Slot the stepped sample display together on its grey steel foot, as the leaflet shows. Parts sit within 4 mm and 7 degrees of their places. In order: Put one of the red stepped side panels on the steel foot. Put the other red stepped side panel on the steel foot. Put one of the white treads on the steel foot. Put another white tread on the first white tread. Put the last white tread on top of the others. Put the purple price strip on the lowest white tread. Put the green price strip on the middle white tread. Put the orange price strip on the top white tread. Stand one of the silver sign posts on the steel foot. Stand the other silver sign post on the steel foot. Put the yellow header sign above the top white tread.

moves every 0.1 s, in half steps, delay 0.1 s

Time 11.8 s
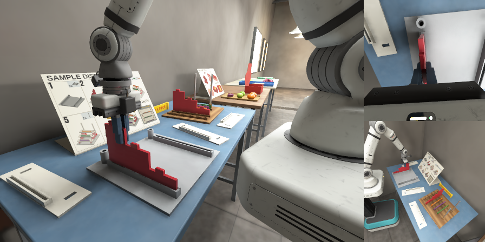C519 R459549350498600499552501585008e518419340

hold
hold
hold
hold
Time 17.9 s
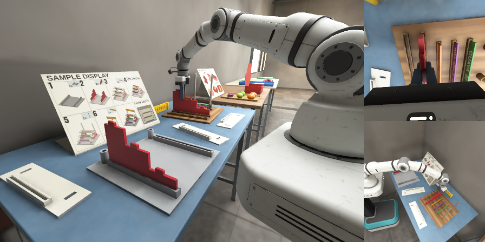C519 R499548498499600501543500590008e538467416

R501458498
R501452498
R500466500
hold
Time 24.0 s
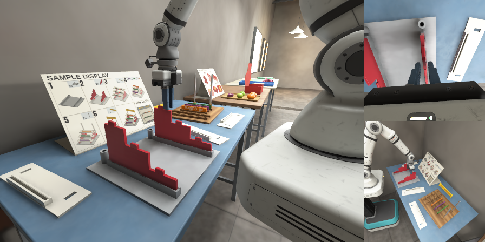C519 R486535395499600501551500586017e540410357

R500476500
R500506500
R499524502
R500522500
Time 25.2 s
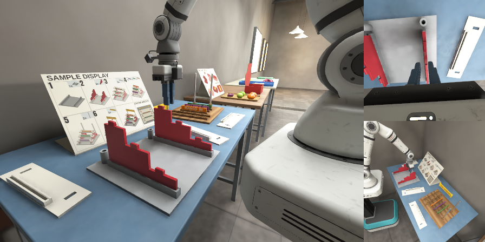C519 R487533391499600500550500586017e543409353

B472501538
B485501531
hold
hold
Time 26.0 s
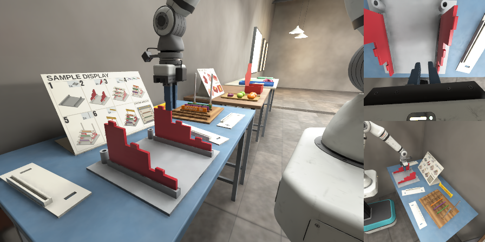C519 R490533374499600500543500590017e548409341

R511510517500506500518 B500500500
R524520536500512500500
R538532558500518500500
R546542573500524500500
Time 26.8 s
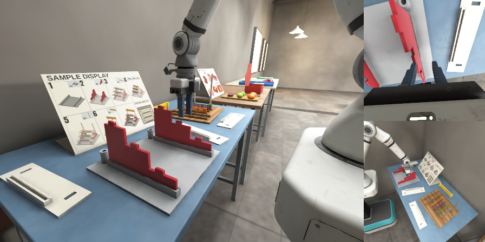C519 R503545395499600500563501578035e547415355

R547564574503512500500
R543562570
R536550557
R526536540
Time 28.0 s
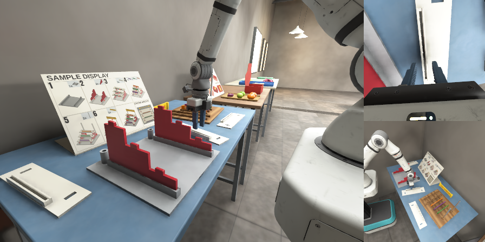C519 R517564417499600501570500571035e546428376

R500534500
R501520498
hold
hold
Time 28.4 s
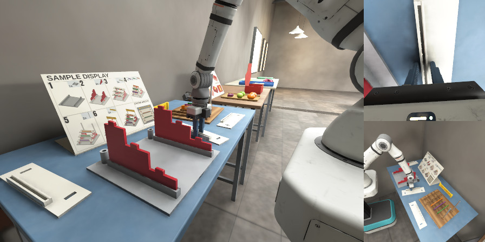C519 R517573417499600501570500571026e544433380

R500498500500502500474
hold
R500500500500500500500
hold
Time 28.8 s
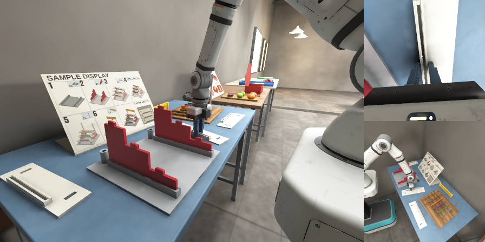C519 R517573417499600501571500570015e544433380

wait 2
R500498500
R500488500
R500474500
R500462500
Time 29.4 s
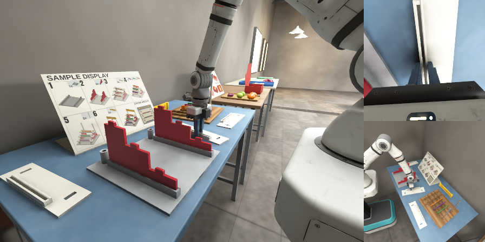C519 R517572417499600501571500571015e544432379

R500458500
R500470500
hold
hold
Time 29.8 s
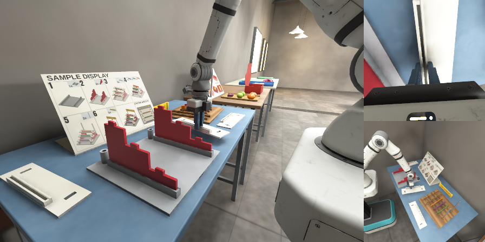C519 R517565417499600501571500571015e546428376

hold
R506476492500486500500
R514448483500470500500
R520420470502456501500
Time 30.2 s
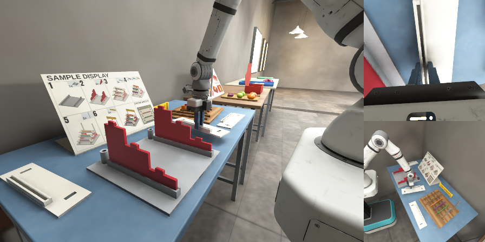C519 R517563416499600500568500573015e547426375

R522404461502446501500
R520392454501442498500
R516392453500442497500
R510402454498448499500
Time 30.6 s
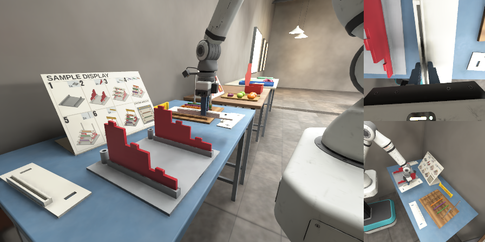C519 R521544408499600501536499593015e557413360

R505422457500454500500
R501454449500452500500
R498484438500444500500
R494506430498440499500
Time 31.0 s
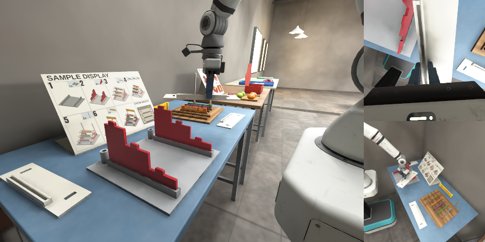C519 R523527398499600501499499600015e566405345

R489518423500440500500
R486530417500440500500
R481538414500440500500
R475546408500440500500
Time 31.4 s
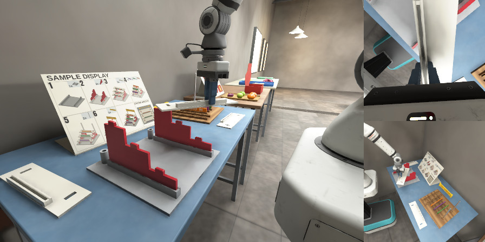C519 R521531382499600501455499589015e566403339

R472550406499442502500
R470556409497446500500
R472562419498452499500
R482564450500472500500
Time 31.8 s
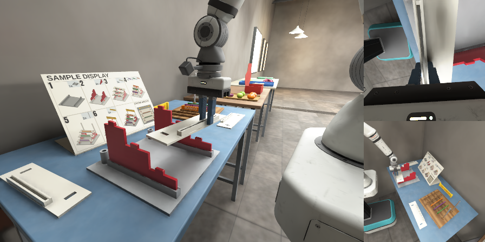C519 R515542362499600501422499562015e558405336

R491558482499490502500
R498534499
R500512500
hold
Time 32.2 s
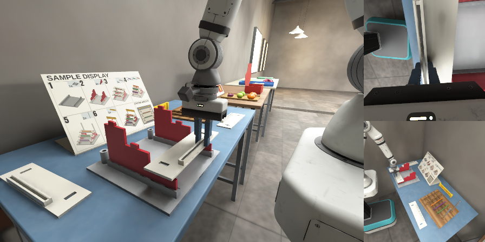C519 R513554355500600500414500551015e546410339

hold
R492502506
R484506510499502502500
R486510507
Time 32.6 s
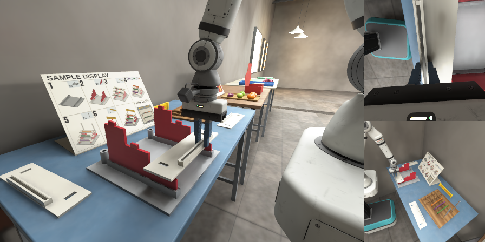C519 R512554356500600500414499552015e546410339

R495514503
R500514500
R500514500
R501514498
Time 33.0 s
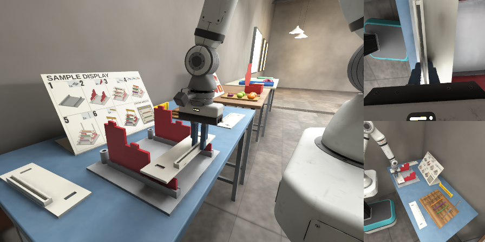C519 R511557357499600500415499552015e542412341

R501514498
R501510498
hold
hold
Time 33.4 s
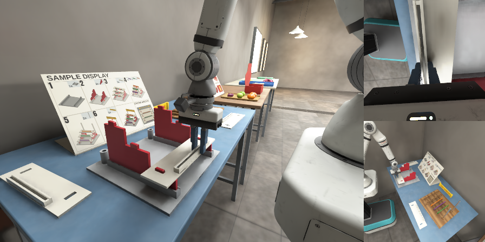C519 R511560357499600500415499552015e540414342

R500498500
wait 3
R500500500500500500510
hold
hold
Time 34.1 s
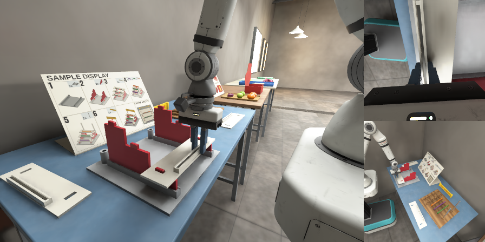C519 R510560357499600500415499552016e540414342

hold
hold
hold
R500484500
R503470503500500500510
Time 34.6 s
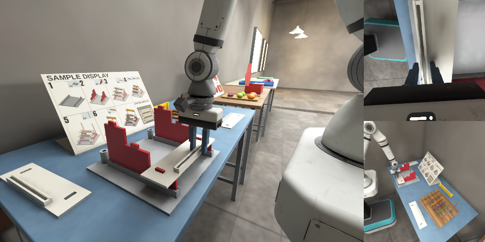C519 R511559357499600500415499552025e540414342

R513472522
R522482548
R533492575
R543496594
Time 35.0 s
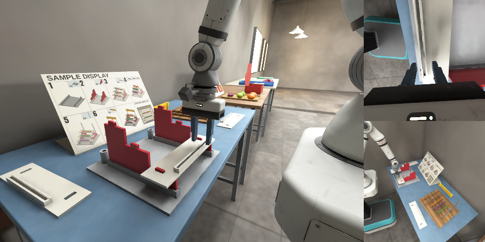C519 R513554362499600500415499552035e546411343

R550500605
R549504609
R550510608501502498500
R550510608
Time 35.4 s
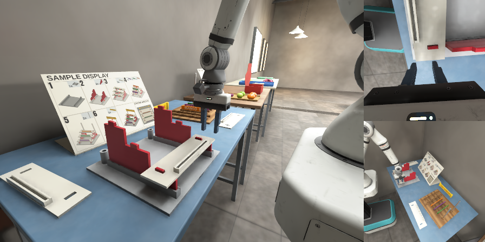C519 R524555386499600500415499552035e552412355

R549510609
R549510609
R549510609
R549510609500502500500
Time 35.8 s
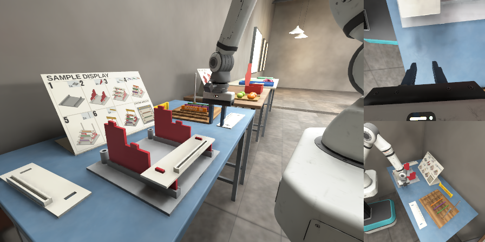C519 R535557409499600500415500553035e558417368

R549510609
R550512608
R550510608503500500500
R550510608
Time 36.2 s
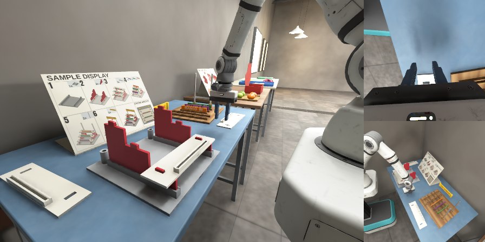C519 R545559433499600499416500554035e564424381

R549510609
R549510609501502498500
R549510607
R549510607
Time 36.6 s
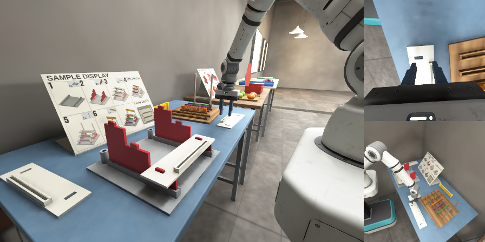C519 R556561456500600500416500554035e570434393

R547510605
R547510600
R538508579
R526504559
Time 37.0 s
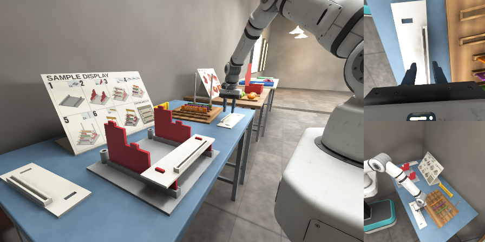C519 R566563478500600500416500554035e576447403

R514500530
hold
R500500500
hold
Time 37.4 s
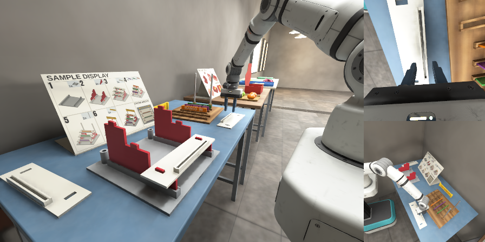C519 R568563484500600500416500554035e578453407

R500504500
R498520499500502500500
R498538499500502500491
R500542500
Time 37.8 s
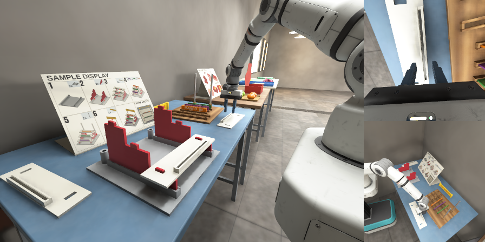C519 R568565483500600500416499555035e578454408

R500534500
R500518500
hold
hold
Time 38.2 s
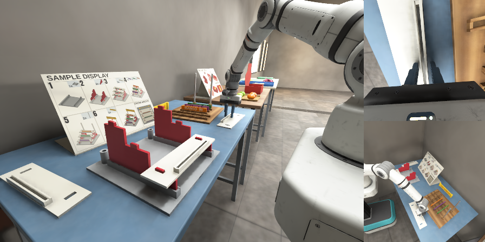C519 R568572484500600501417499555026e577458410

R501500498500500500474
hold
hold
hold
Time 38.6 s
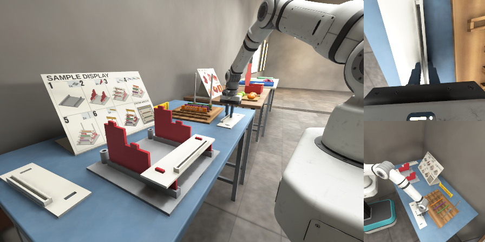C519 R568572484500600501417500555015e577458410

R500498500
R500488500
R500474500
R500462500
R500458500
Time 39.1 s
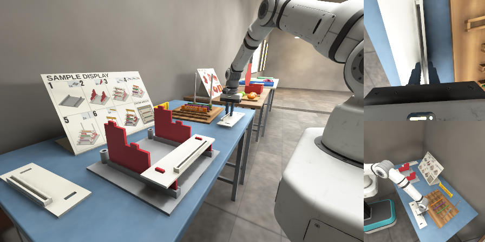C519 R568569483500600501417499555015e577456409

R500470500
hold
hold
hold
R488490480500514500500
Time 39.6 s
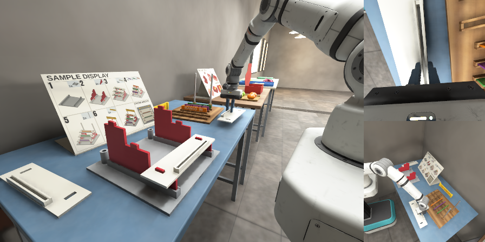C519 R568564484500600501417499555015e578453407

R473480454500530500500
R459472431500546500500
R451468419498556499500
R446466412497560500500
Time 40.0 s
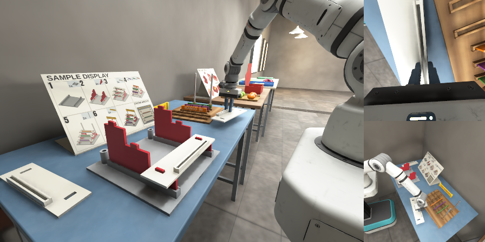C519 R563561475500600501429499571015e575445402

R445464410497560500500
R445464410498562499500
R447466411498562499500
R447466411500560500500
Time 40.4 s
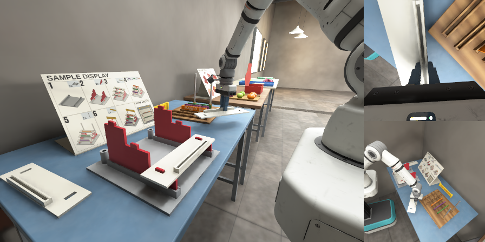C519 R552554456500600501468499595015e569432391

R447466411499560502500
R444466411499562502500
R444466411497562500500
R444466411498562499500
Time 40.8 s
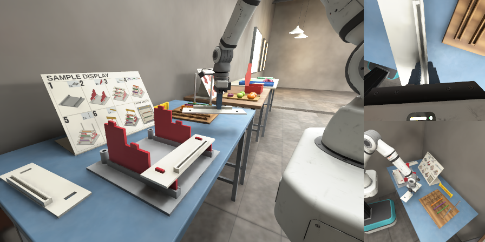C519 R540547437500600501513499599015e564421378

R444466411500562500500
R444466411499562502500
R447464411499562502500
R446464412499562502500
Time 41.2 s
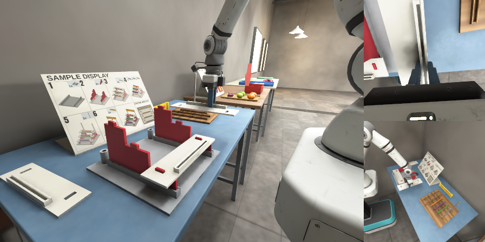C519 R528540418500600501556499583015e561413364

R444466411499560502500
R444466411500560500500
R444468411500562500500
R444476411499562502500
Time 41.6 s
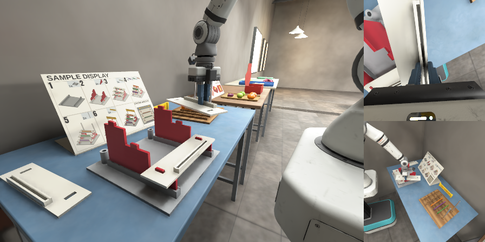C519 R517533398500600501587500550015e560408350

R443486413499562502500
R443494413499562502500
R441500411499562502500
R443504413499562502500
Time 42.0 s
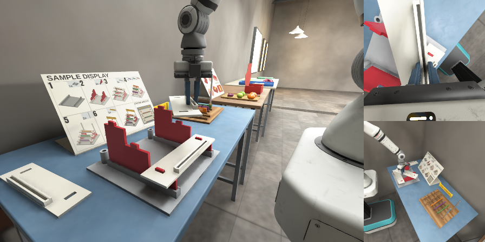C519 R505530379500600500600500506015e558406340

R442510414500562500500
R445522420500558500500
R452534430500550503500
R468546454500532503500
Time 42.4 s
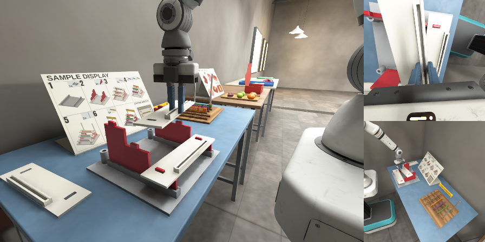C519 R493533360500600500593500462015e552407335

R485552477499516502500
R495536493
hold
hold
